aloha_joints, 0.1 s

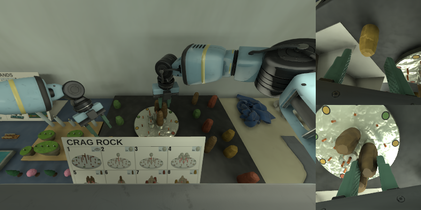R joints 116 10 -112 76 -73 73 53, 524 -32 159, 1 1 -100, 16 -99 -1, 29. L joints 111 54 -117 98 123 -71 83, 408 255 109, -32 -38 -87, 78 -63 -1, 56. Torso joints 492. Base. Head 0 46. Camera 128 0 567, 70 0 -72, 0 -100 0
[1.941, 0.943, -2.037, 1.710, 2.153, -1.235, 1.441, 0.51, 2.023, 0.174, -1.955, 1.328, -1.281, 1.281, 0.918, 0.26, 0.492, 0.000, 0.000, 0.000, -0.001, 0.801]

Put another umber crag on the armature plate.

[1.941, 0.943, -2.037, 1.710, 2.153, -1.235, 1.441, 0.51, 2.008, 0.170, -1.963, 1.325, -1.291, 1.269, 0.920, 0.01, 0.492, 0.000, 0.000, 0.000, 0.000, 0.801]
